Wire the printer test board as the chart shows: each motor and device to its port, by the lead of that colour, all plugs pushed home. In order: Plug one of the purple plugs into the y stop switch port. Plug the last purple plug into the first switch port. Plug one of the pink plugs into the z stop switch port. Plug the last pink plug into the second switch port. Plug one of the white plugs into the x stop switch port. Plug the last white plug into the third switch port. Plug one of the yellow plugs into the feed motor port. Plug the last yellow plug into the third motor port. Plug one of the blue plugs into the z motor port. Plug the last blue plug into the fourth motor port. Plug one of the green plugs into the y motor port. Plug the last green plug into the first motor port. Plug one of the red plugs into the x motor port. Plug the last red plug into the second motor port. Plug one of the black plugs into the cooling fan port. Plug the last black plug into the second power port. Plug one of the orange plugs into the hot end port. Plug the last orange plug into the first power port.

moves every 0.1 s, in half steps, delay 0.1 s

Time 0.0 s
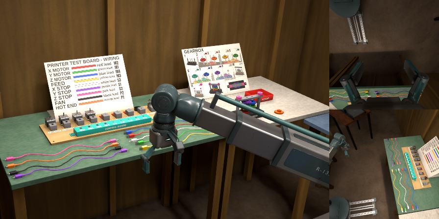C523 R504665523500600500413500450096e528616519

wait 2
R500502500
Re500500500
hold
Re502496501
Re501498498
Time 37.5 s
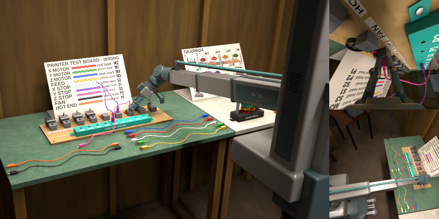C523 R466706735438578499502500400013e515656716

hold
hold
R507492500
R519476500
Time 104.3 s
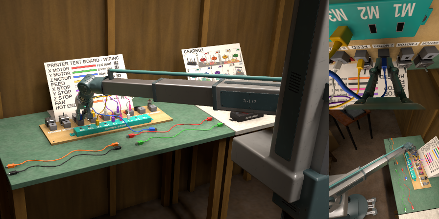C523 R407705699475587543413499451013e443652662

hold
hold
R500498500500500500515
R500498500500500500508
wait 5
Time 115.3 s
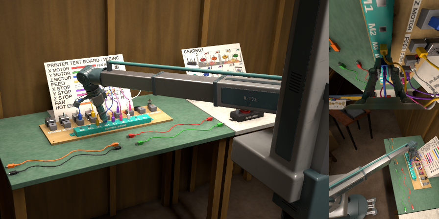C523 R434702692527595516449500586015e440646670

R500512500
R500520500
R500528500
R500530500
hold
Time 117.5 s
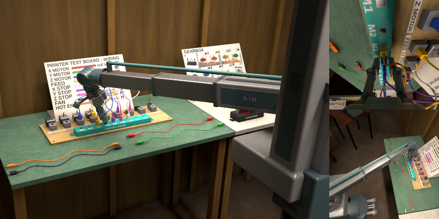C523 R434702692527595516449500586023e440646670

R514420414498500503500
R538436389492498512500
R565462392483496527500
R582488417470494543500
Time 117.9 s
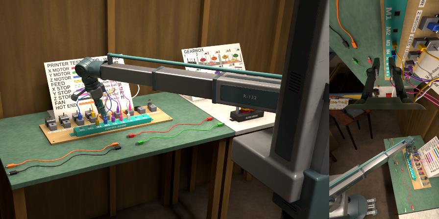C523 R435689679525596515449500586023e444633659

R587506449462494556500
R586516477456492565500
R585524490454492568500
R586528496454492568500
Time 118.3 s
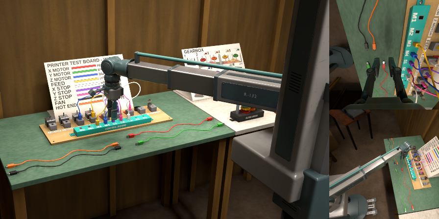C523 R450689667495600496446501584023e474631657

R589532495454492565500
R592536497454492565500
R595540497455494564500
R594544498456494562500
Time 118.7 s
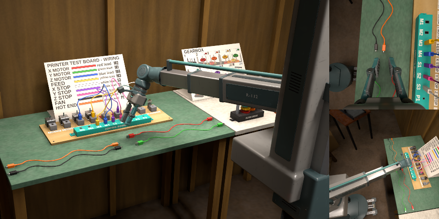C523 R466694666458585468441501580023e508643668

R582540498461494553500
R565530499469494542500
R540518500478496526500
R520508499
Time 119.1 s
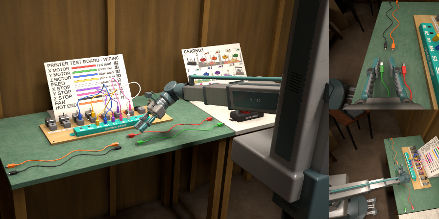C523 R480701666435556449438500578023e532662676

R507504500
R501502498500500500500
hold
R500500500
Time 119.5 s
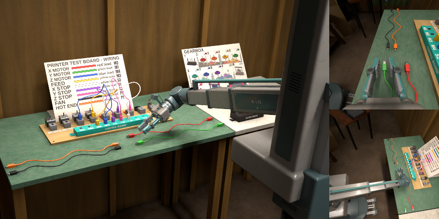C523 R483702666433550445437500578023e536667678

hold
hold
R498516499
R496534495500502500500
R494552494
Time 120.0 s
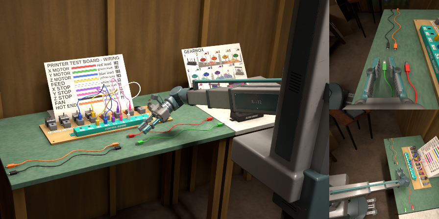C523 R483703665433550446437500578023e536667677

R494556494500504500500
R495550497
R498540499
R500524500
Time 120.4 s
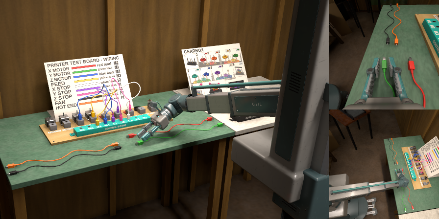C523 R482712664432550447438500579023e535675676

hold
hold
R500500500500500500477
hold
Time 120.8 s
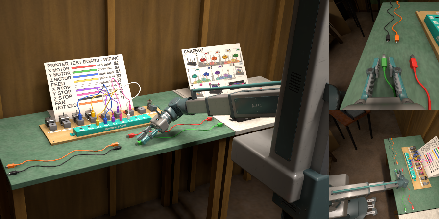C523 R482715664432550447439500579023e535678676

hold
hold
hold
hold
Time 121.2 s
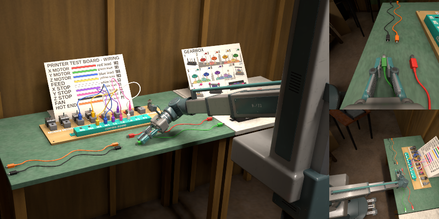C523 R482715664432550447439500579013e535678676

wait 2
R495478497502500497500
R488458492508498491500
R465448480523494475500
R443456471538490460500
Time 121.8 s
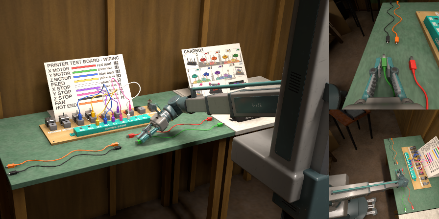C523 R481712664433552447438500579013e534674675

R425464461548488448500
R419466460552488445500
R416466461554486445500
R414466464555482447500
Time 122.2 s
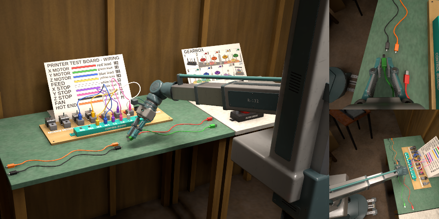C523 R470705658455580460433499574013e513654664

R409468468557476451500
R405472475559470457500
R399476480559462464500
R394482487556454472500
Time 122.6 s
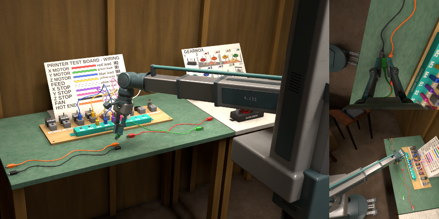C523 R454699652486598488423497563013e483641646

R393484493553446477500
R391488499550442482500
R390490501547440485500
R390492505546438487500
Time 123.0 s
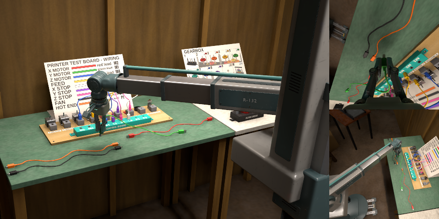C523 R435696651500598519407494535013e458638630

R394494518544436488500
R399494535538432489500
R410498566528428494500
R421502594517426499500
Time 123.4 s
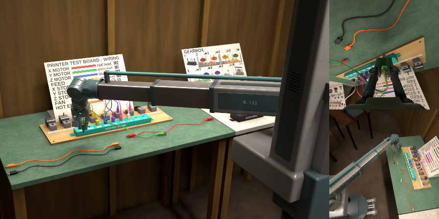C523 R416695653496590544400497495013e442642621

R428508620509434501500
R431514629503446502500
R435518627499466502500
R441522612499484502500
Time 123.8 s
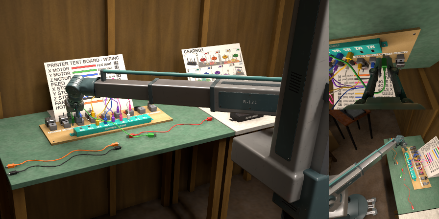C523 R403696672478586545410500456013e438644637

R452518586
R466514561
R480508535
hold
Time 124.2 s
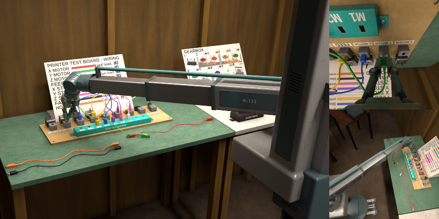C523 R393700689475587543414500450013e430647653

hold
hold
hold
R501506498
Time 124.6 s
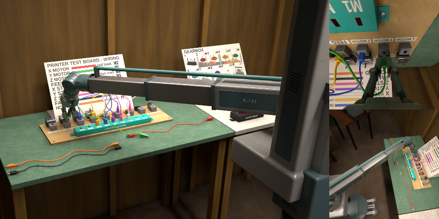C523 R392700691474586543414500450013e429648655

R503512499
R503518499
R501518498
hold
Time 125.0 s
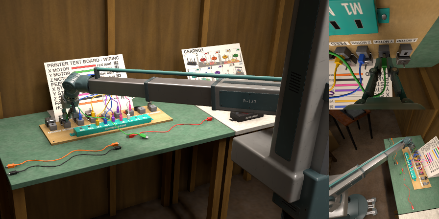C523 R393702691474586543413500450013e430649655

hold
hold
R500512500
R500520500
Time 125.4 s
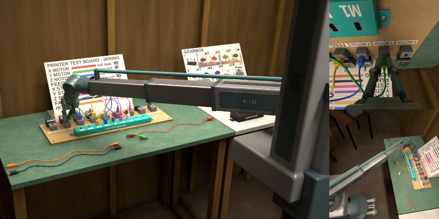C523 R393703690474586544414499450013e430651655

R500528500
R500528500
R500526500
hold
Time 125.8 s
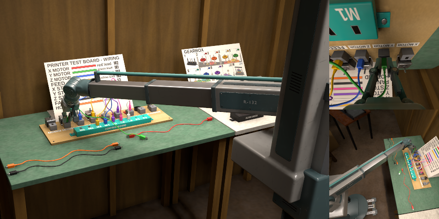C523 R393705690474586544414499450013e430653655

R500510500
R500504500
R500500500
R502498501
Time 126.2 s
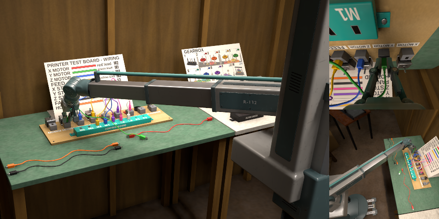C523 R393705690474586544414499450013e430653655

hold
hold
R500498500499500497514
R500498500499500497508
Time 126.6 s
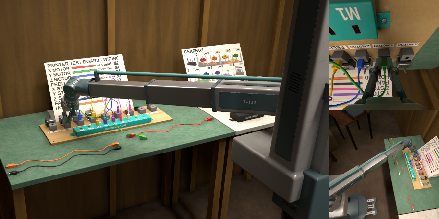C523 R393705690474586543414499450013e430653655

hold
hold
R501494498
R506478490
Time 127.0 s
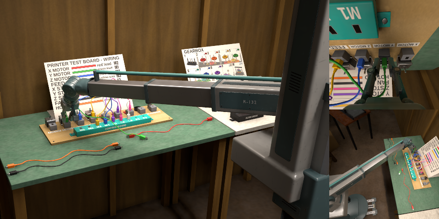C523 R393705690475587543414500450021e429652655

R514456478
R522426462
R532404447
R541392429
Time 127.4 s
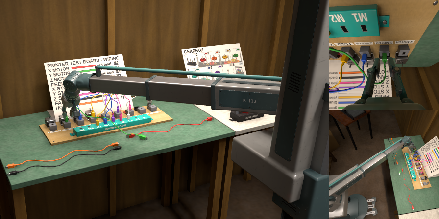C523 R395696686475587543414500450021e431646652

R552396412500500500503
R562416392
R575440387498498499500
R595468392489488491500
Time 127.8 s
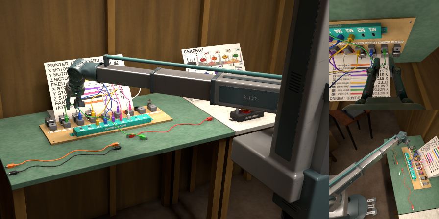C523 R405679670475587543414500450024e440630639

R612492415480478480500
R622518457468466468500
R621536497461458461500
R620550527457454456500
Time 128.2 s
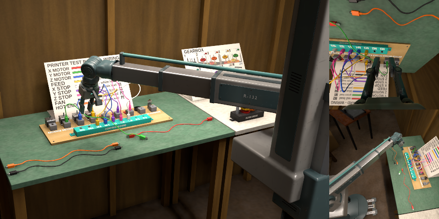C523 R424678657482594529422504438024e456624629

R620556539455452452500
R623558545457452451500
R625558549460452448500
R630560552466452445500
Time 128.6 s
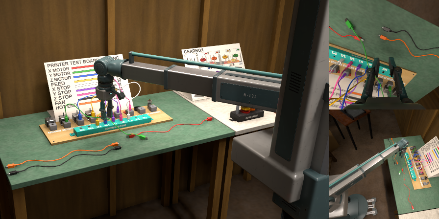C523 R446687663505600502444504417024e464628648

R632560554470452443500
R629558551476454444500
R616550548480458449500
R591540539485468460500
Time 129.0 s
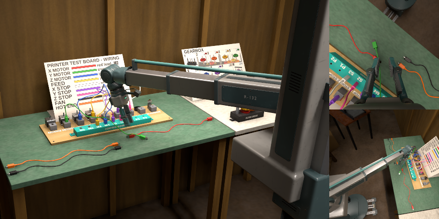C523 R468698671538592491471503404024e467641662

R563528528488478471500
R534518517494488484500
hold
hold
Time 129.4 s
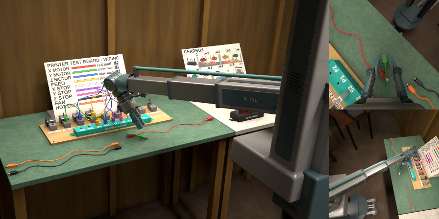C523 R479702676553584491483500401024e469650667

hold
R500500500
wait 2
R499516497499494494500
R499532497499486490500
R499550494500480486500
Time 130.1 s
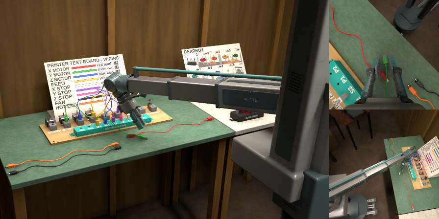C523 R479703676554584492484500401024e469651667

R499556494500480486500
R498552496499486490500
R498540499499492494494
R500522500
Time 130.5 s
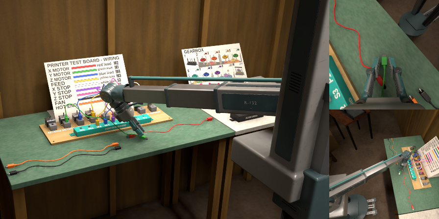C523 R479712675561579497496500400024e465662663

hold
R500504500
R500502500500498500500
R499500502500488496500
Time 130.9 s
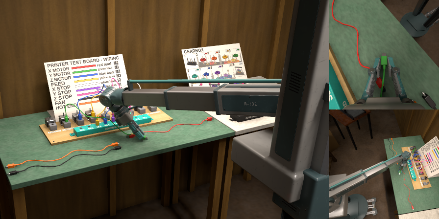C523 R479715675562578498497500400018e464665663

R500500500500474488500
R500500500502464482500
R498500499502460478500
R499500502505460474500
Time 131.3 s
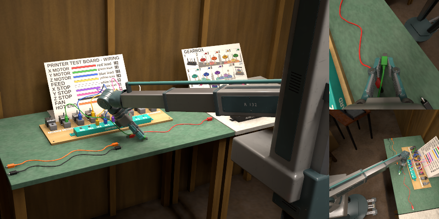C523 R479715675566575506509500400018e462667659

R499500502508460469500
R500502500511460464500
R500502500514462464500
R498500499510474473500
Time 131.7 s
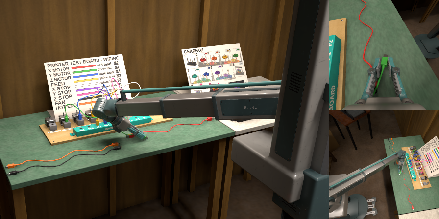C523 R479715675574562526533500406018e458673649

R500500500507488485491
R500498500503496495491
R500500500500500500491
R500500500500500500492
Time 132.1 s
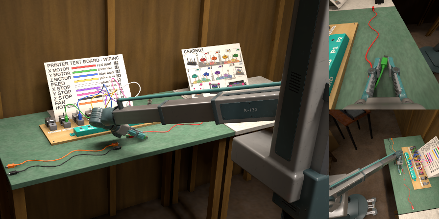C523 R479715675577551538544500410017e456679644

R500500500500500500492
R500500500500500500492
R500500500500500500492
hold
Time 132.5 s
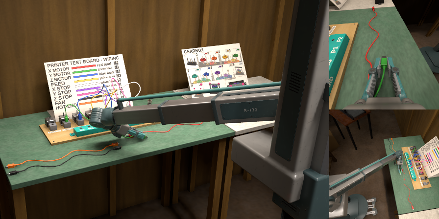C523 R479715675577551538544500410015e456679644

hold
R498478499501502503500
R493458493501508506500
R479450477503526521500
R463460462504546538500
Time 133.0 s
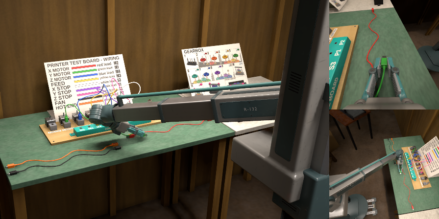C523 R478711675577553536541501409015e456675644

R450470452508558548500
R445476446510564547500
R443478444514566542500
R443478444515568536500
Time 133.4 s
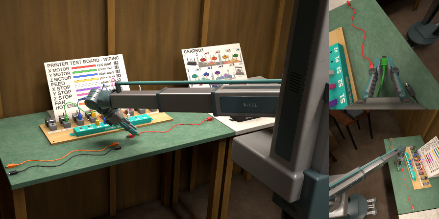C523 R470705666569571514507513401015e453661647

R443478444514570530500
R443478444513570525500
R443476444510572521500
R443476444508572517500
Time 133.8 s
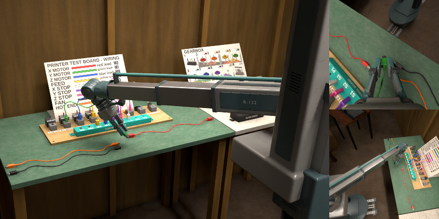C523 R460701657557582495463519409015e450652649

R442476446505572518500
R442478446504570519500
R442478449507570523500
R444480454512570526500
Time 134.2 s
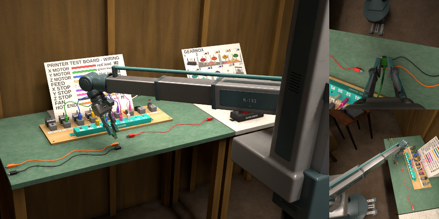C523 R450697647541588477427517434015e448645649

R444480464517570525500
R447484475521570523500
R449488487523572517500
R452492500523572512500
